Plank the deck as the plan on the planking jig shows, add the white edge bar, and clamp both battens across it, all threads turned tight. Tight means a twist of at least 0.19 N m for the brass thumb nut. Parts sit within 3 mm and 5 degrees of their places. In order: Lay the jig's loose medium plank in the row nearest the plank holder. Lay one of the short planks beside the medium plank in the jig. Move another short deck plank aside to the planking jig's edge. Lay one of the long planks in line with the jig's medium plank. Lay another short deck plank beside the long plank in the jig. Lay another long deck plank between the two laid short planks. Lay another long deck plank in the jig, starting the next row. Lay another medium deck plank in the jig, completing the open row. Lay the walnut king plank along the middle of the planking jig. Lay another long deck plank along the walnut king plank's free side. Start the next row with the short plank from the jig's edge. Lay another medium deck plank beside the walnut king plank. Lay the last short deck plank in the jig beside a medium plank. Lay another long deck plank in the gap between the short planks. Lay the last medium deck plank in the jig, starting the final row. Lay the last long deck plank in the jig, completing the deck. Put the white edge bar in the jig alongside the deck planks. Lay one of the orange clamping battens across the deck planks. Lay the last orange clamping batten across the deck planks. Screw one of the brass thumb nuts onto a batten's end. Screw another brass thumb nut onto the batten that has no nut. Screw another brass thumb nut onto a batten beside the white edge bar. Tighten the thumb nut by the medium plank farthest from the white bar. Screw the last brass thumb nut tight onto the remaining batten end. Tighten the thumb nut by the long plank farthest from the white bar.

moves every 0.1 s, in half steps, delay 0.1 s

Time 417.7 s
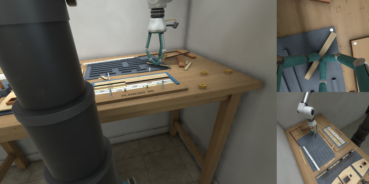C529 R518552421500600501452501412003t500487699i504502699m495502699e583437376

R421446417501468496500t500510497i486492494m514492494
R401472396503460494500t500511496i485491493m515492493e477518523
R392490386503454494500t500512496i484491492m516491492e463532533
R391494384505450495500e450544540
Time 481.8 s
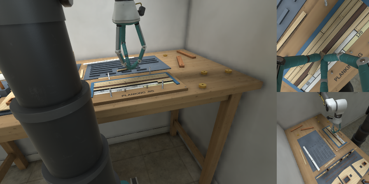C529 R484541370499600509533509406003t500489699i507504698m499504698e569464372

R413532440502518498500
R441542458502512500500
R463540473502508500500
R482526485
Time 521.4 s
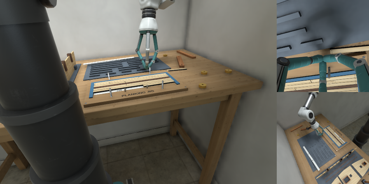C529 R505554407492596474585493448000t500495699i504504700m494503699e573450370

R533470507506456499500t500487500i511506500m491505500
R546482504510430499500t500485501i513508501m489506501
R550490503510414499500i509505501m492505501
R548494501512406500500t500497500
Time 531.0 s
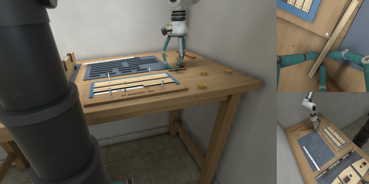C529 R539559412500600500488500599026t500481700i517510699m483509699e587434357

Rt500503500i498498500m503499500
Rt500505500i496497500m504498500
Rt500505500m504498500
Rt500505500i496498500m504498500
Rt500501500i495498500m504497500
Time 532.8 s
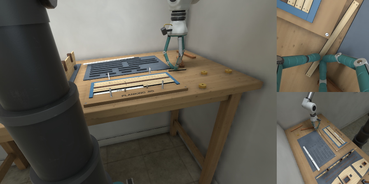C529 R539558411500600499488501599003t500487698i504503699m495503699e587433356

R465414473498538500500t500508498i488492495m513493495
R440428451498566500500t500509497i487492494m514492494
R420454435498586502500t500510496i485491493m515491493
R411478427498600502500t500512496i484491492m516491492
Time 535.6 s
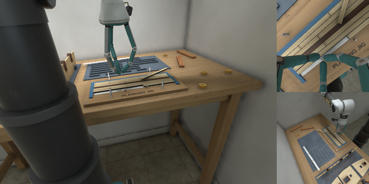C529 R483540366499600507554507416022t500481699i514509699m486508699e572460363

R587494572486480500500t500497500
R598496582484476500500
R600498584482474498500
R590506579486476498500t500501500i500499500
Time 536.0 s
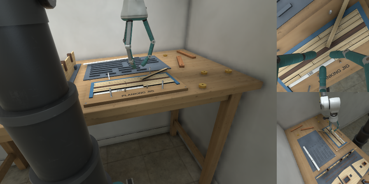C529 R500540379499600498565499424030t500478699i519512700m482510700e583443359

R572522564488480498500
R552534545492486499500
R535538527494492497500
R518530513498496498500
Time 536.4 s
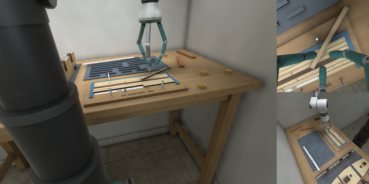C529 R511545389501600491572493431030t500479699i519511700m482510700e584440358

hold
hold
R498500498
hold
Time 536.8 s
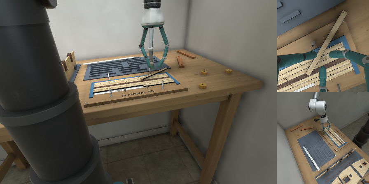C529 R512547389501600491572493431030t500479699i519511700m482510700e584441358

hold
hold
R499508496
R499518494
R499526494
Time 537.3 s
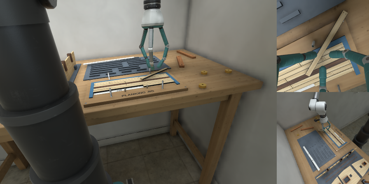C529 R512549389501600491572493431030t500479699i519511700m482510700e584442358

R499526496
R499522496
R499518496
R499512496
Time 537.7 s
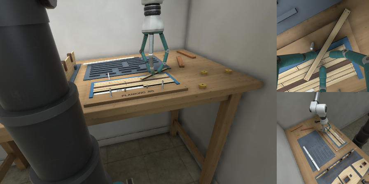C529 R512553389501600491572493431030t500479699i519511700m482510700e583444358

R498508498
R498504498
hold
hold
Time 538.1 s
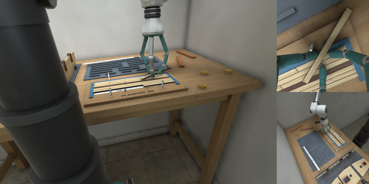C529 R512555389501600491572493431029t500479699i518511700m482510700e583445359

Rt500503500i497498500m503499500
Rt500505500i496497500m505497500
Rt500505500i496497500
Rt500505500i496498500m505497500
Rt500505500i496498500m505497500
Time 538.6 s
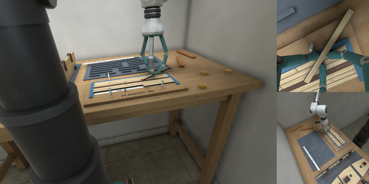C529 R512555389501600491572493431019t500485700i514508699m487508700e583445359

Rt500499500i496498500m505497500
Rt500499500i496497500m505497500
Ri496497500m505496500
Ri496497500m505496500
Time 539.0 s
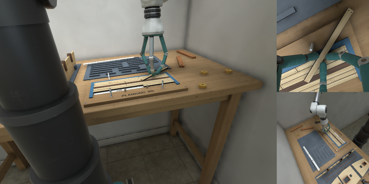C529 R512555389501600491572493431013t500484700i510507700m492506700e583445358

Ri495497500m506496499
Ri495496500m505496499
Ri495496499
Rt500504499m504496498
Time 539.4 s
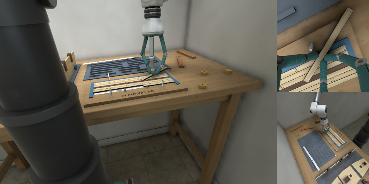C529 R512554389501600491572493431009t500483700i506505700m495504701e583444358

Rt500510497i491493495m510492495
hold
R498494498i491494496
R498486500
R498476500
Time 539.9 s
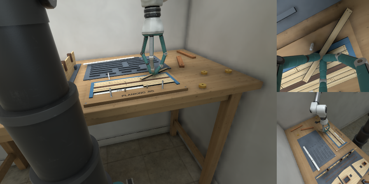C529 R512554389501600491572493431003t500487699i505503699m496502699e583444358

R498466502t500507498i490494496m511493495
R498462502t500509497i488494495m513492494
R498464502t500510497i487493495m514492494
R498476500i485492494m515491493
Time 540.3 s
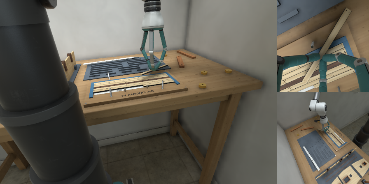C529 R512548389501600491572493431003t500487699i505502699m497502699e584442358

R498486498t500512496i484491493m516490492
Rt500513495i483491492m517489491
hold
hold
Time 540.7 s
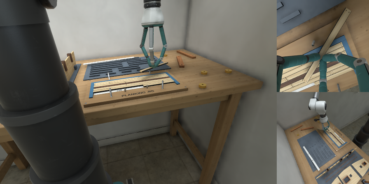C529 R512547389501600491572493431002t500487699i505503699m497503699e584441358

hold
hold
hold
R498500498
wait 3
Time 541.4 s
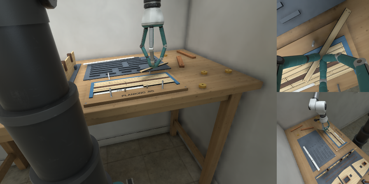C529 R512547390501600491572493431002t500487698i505503699m497503699e584441358

R495482495502500500500
R485468488502502500500
R460468466504512501500
R431480440506522501500
R404490416510538499500
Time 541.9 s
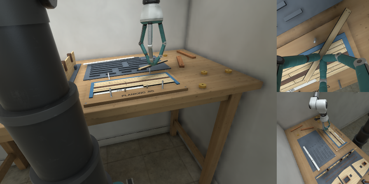C529 R508543386501600493570494428002t500487698i505503699m497503699e584442359

R390496400512550498500e463568519
R383496395514556498500
R385500398515556496500
R397510409513550496500
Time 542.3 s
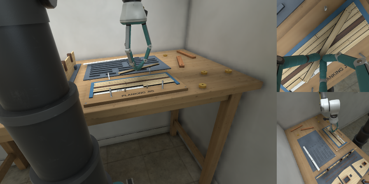C529 R490542370501600500546500411002t500487698i505503699m497503699e574458363

R414524424511540495500
R441532447506528497500
R462536465504518499500
R482526483
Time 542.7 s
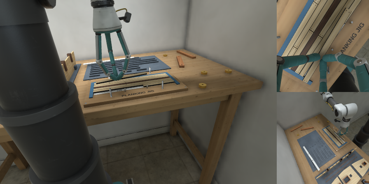C529 R476547358504600506525505403002t500487698i505503699m497503699e561474362

hold
hold
hold
hold
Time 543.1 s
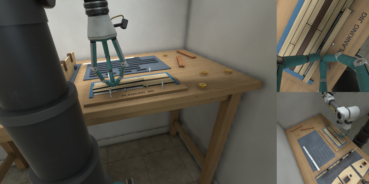C529 R475550357504600506522505403002t500487698i505503699m497503699e560475361

R498510498
R498522498
R498528498
R498524498
R494514497
